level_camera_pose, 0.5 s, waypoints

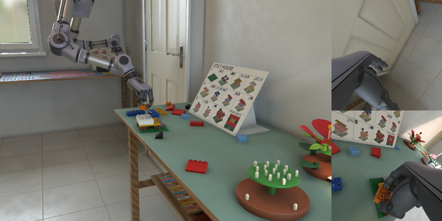R -101 339 1349, 1 100 1, 87 0 -49, 25, tips 14 26 124, 22 66 125, 5 66 125, -11 40 60, -27 38 55. L -367 277 2210, -49 85 20, -87 -48 -14, 96, tips 15 12 123, 26 -105 124, 5 -106 125, -16 -106 122, -39 -101 104. Base. Camera 428, 0 26 97, 100 0 0
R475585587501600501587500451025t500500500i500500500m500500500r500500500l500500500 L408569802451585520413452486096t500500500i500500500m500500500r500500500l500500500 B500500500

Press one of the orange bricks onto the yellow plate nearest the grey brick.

R480582580501600501569500428011t506536485i498480493m500481491r500501497l500502496 L408569802451585519413453487096l500499499 B500499500
